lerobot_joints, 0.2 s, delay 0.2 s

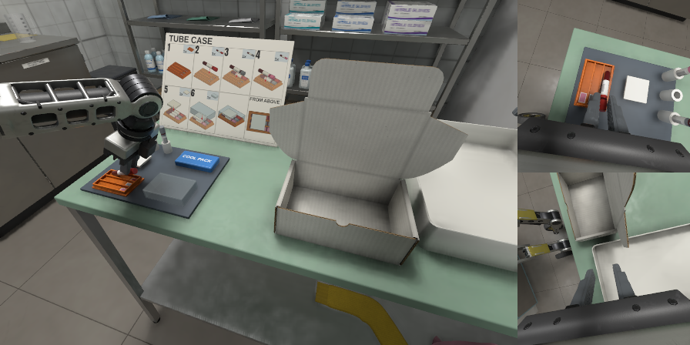R joints 105 47 -76 75 105 -109 -51, 495 -269 266, 1 21 -98, 100 -8 0, 32. L joints 94 56 -103 87 67 -94 119, 493 428 56, 3 48 -88, 100 -7 0, 14. Torso joints 327. Base. Head 13 39. Camera 123 20 411, 75 18 -64, 23 -97 0
{"right_j1.pos": 104.8, "right_j2.pos": 46.9, "right_j3.pos": -76.1, "right_j4.pos": 75.1, "right_j5.pos": 104.6, "right_j6.pos": -109.1, "right_j7.pos": -51.0, "right_grip.pos": 29, "left_j1.pos": 93.9, "left_j2.pos": 55.7, "left_j3.pos": -103.4, "left_j4.pos": 87.4, "left_j5.pos": 67.3, "left_j6.pos": -93.9, "left_j7.pos": 118.6, "left_grip.pos": 13, "t1.pos": 327.3, "forward.pos": 0.0, "left.pos": 0.0, "turn_left.pos": 0.0, "pan.pos": 13.4, "tilt.pos": 39.5}

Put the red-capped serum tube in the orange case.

{"right_j1.pos": 104.8, "right_j2.pos": 46.9, "right_j3.pos": -76.1, "right_j4.pos": 75.1, "right_j5.pos": 104.6, "right_j6.pos": -109.1, "right_j7.pos": -51.0, "right_grip.pos": 29, "left_j1.pos": 92.3, "left_j2.pos": 55.3, "left_j3.pos": -103.5, "left_j4.pos": 86.8, "left_j5.pos": 66.7, "left_j6.pos": -92.7, "left_j7.pos": 119.7, "left_grip.pos": 22, "t1.pos": 327.3, "forward.pos": 0.0, "left.pos": 0.0, "turn_left.pos": 0.0, "pan.pos": 13.6, "tilt.pos": 39.4}
